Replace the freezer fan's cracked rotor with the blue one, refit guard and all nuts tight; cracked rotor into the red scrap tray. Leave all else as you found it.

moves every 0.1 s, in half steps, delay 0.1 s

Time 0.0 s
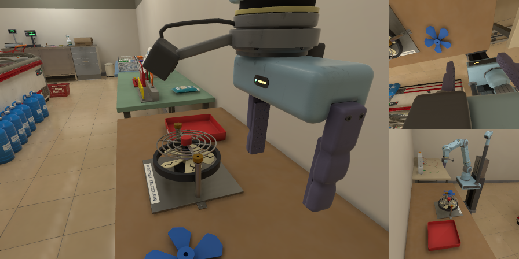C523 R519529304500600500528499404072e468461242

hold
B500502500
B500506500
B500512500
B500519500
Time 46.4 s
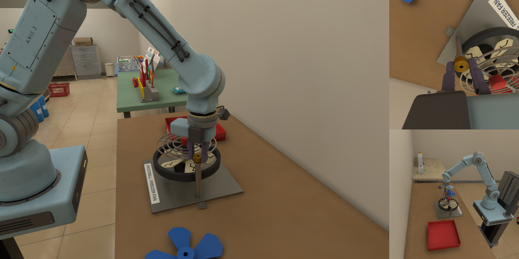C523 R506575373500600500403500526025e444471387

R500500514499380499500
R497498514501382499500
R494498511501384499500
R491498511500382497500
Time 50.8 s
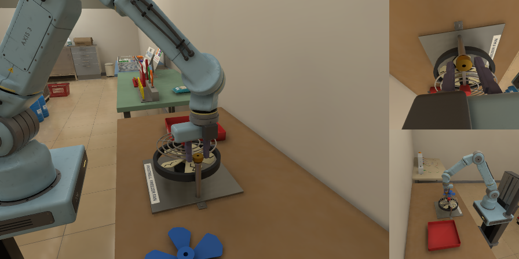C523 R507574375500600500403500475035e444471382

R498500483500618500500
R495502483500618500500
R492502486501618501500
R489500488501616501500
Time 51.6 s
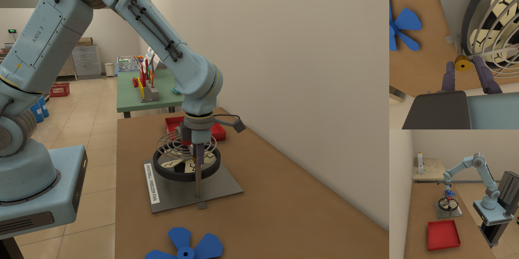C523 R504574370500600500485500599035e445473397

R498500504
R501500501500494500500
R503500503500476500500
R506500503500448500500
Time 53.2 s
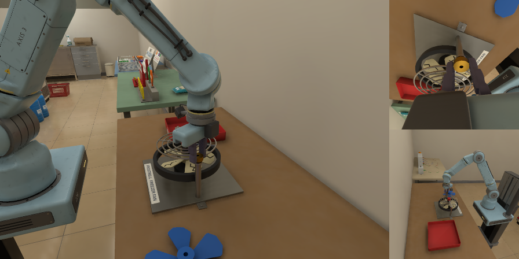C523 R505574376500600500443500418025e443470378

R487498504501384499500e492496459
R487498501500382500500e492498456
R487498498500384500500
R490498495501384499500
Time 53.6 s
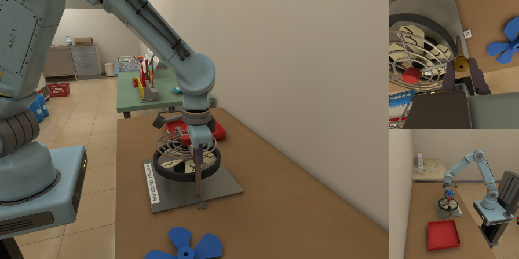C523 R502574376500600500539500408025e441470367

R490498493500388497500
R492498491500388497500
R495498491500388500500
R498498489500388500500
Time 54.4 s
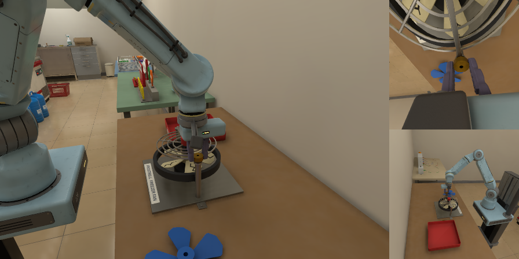C523 R500574372500600500587501549025e440473351

R504498493501414499510
R504498496501446499500
hold
hold
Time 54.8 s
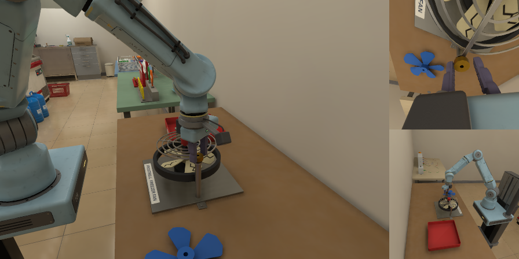C523 R501574371500600500560500580035e440475347

hold
hold
R493500501500538500500e496494507
R487500504500576500500
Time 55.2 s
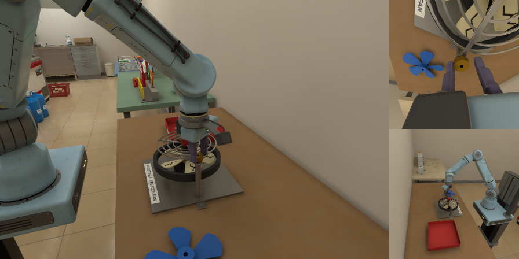C523 R501574371500600500563499578035e440475347

R487502507500594500500
R492500512500604500500
R497500514500608500500
R498500515500608500500
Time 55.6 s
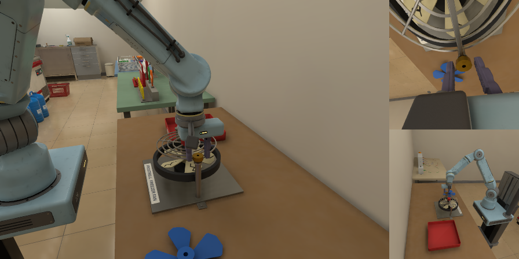C523 R499574373500600500599500516035e439471353

R502500517501608501500
R507500516501610501500
R509500513500612500500
R511500512500612500500
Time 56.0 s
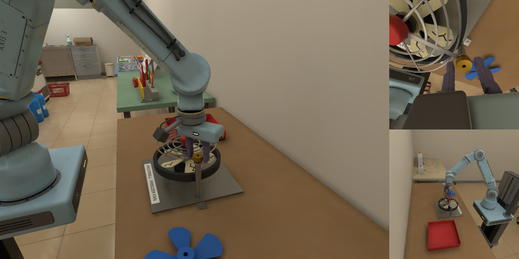C523 R500574377501600500571500430035e439469365

R514500509501612501500
R517500506501616501500e512504530
R518500502499618501500e512506530
R517500498499620501500e512506533
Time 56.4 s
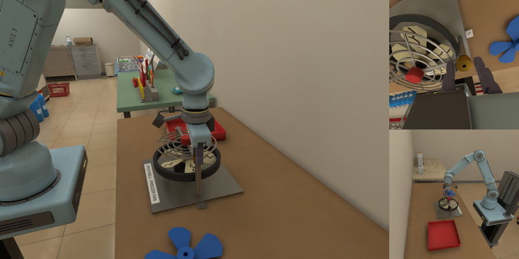C523 R503574378500600500504500400035e441469370

R517500495501618501500e512504533
R516500491501618501500e512506533
R513500488500616500500e507506531
R509500486500618500500
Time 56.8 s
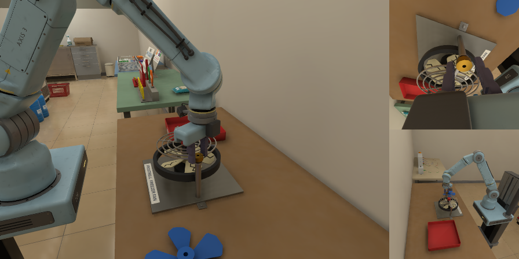C523 R506574376500600500418500443035e444471379

R505500485500618500500
R503502483501620501500
R498502483501620501500
R495500483500618500500
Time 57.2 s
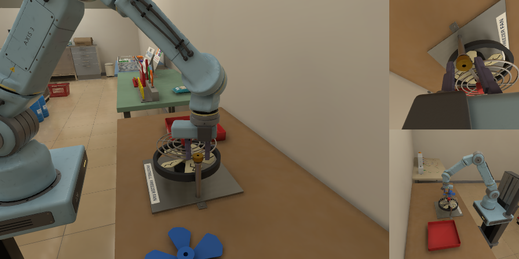C523 R507574373500600500402500519035e445472385

R489500485500616500500
R488500487500618500500
R486500491501610501500
R487500498501598501500e498502530
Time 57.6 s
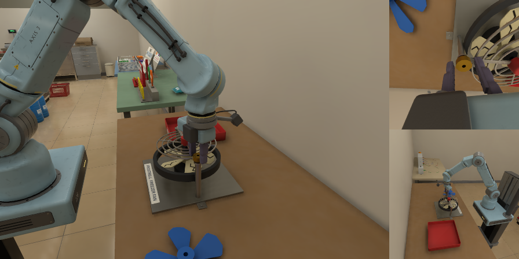C523 R505574370500600500460500592035e445473394

R489500502500572500481e496502523
R494500505500534500500
R498500504500506500500
R501500501500494500500
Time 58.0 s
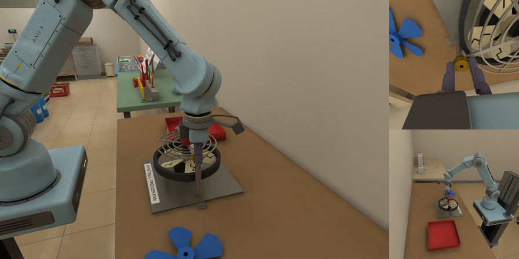C523 R503574370500600500492500600025e444473398

R503500503500478500500
R506500503500450500500
R508500503500422500500
R510500507499398499500
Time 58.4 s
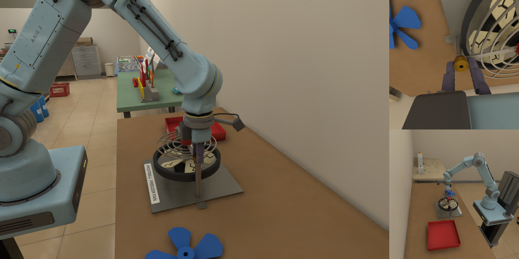C523 R504574371500600500459500591025e444472394

R508500509499384499500
R508500512499380499500
R505500512499382499500
R502500514499380499500
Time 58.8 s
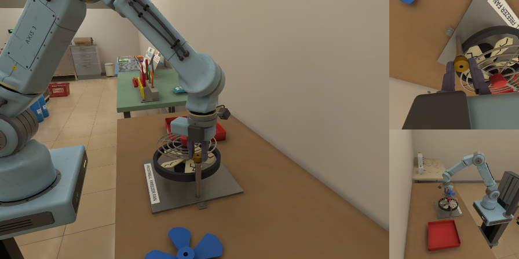C523 R506574372500600500407500536025e444472388

R500500514499382499500
R497500514501382499500e496494460
R494500511501384499500e494494459
R491500511500382497500e493494463
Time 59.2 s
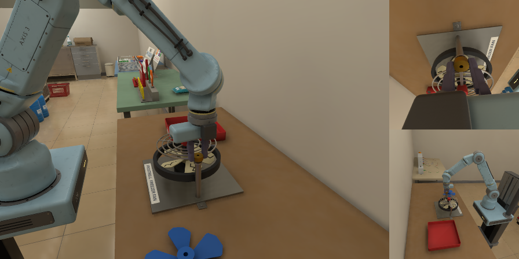C523 R505574375500600500420500441025e443470379

R491500508500384497500
R488500505501380499500
R487500504500382500500
R487500501500382497500
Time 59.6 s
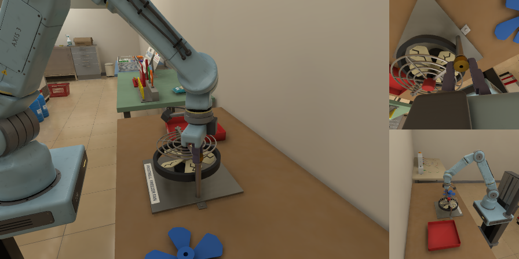C523 R503574377500600500485500401025e442470373

R487500498501384499500
R489500494500386500500
R490500493500386500500
R492500491500388500500
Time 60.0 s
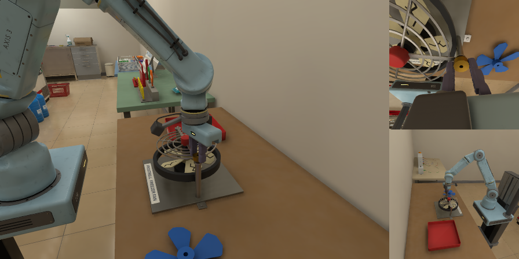C523 R501574376500600500566500425025e440469366

R493500490499388499500
R498500489499388499500e496510455
R500500489500390500500e497512453
R502500487501388499500
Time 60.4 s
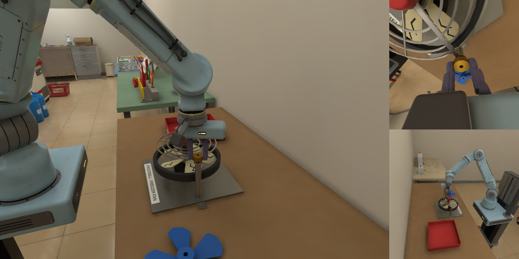C523 R500574373500600500599500510025e439471355

R505500490501392499500
R506500492500402500500
R504500493500414500510
R504500496501448499500
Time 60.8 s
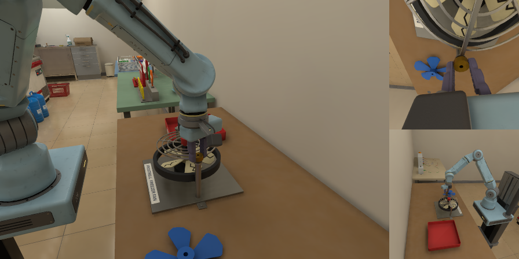C523 R501574371500600500566500575028e440474347

R504500499501482499500
R501500501
hold
hold
R494500503500540500500
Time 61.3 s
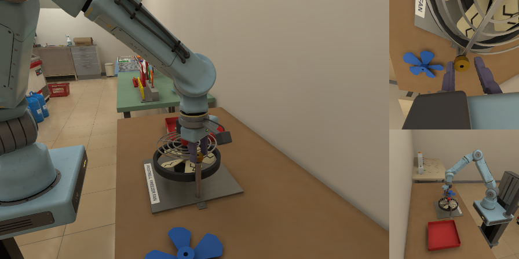C523 R501574371500600500560500580035e440475346

R487500504500580500500
R486500508500600500500
R491500511500604500500
R498500515500608500500
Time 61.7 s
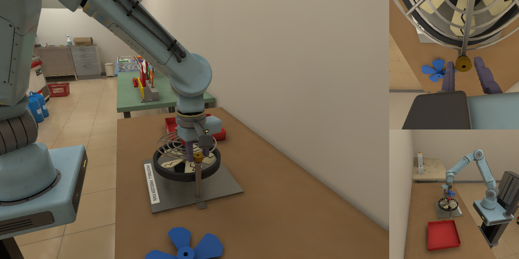C523 R499574372500600500590500543035e439472352

R501500516500608500500
R504500516501608501500
R505500514501612501500e504496534
R509500513500612500500e507498534
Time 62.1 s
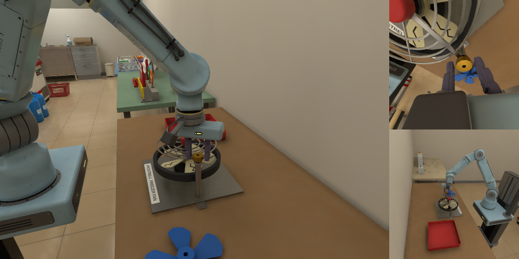C523 R499574375500600500593500464035e439469361

R512500510500612500500e509498536
R515500510500612500500e510500537
R517500506501616501500
R517500503501618501500
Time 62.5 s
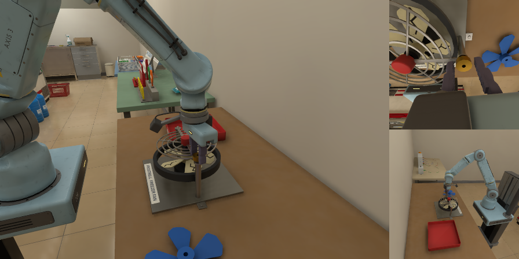C523 R502574378501600500534500406035e440469368

R517500498500618503500
R516500493499616501500
R515500489500618500500
R513500488500620500500
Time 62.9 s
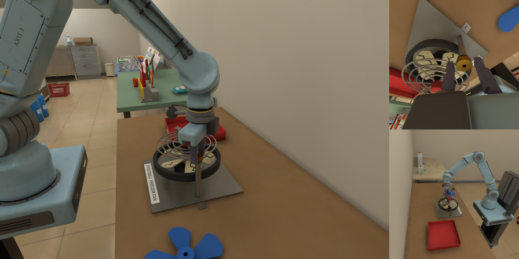C523 R506574377500600500438500421035e443470378

R509500486501616501500
R505500485501616501500
R502500482500616500500
R498502483500618500500e502504526
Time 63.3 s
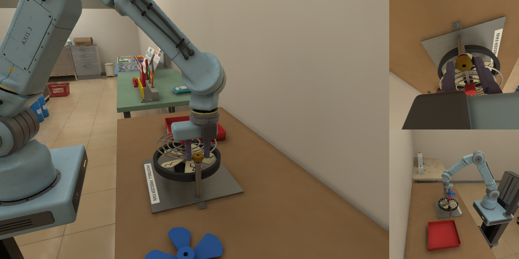C523 R507574374500600500400500498035e445471385

R493502484501618501500
R491500484501618501500
R489500488500618500500
R486500494500612500500
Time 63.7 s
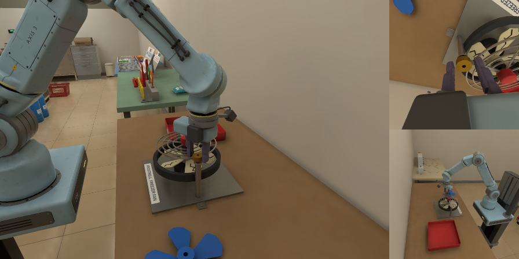C523 R506574370500600500437500577035e445472392

R485500498500598500500
R489500502500572500481
R496500504500534500500
hold
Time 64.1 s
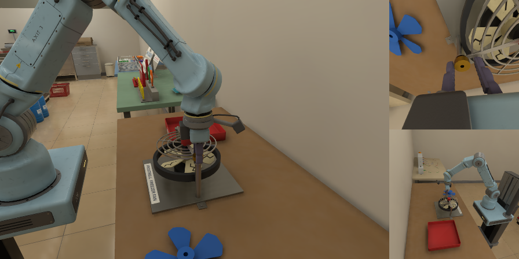C523 R503574370501600500495500600029e444473398

R500502503500494500500
R501502501500478500500
R504502502500456500500
R506500503500432500500
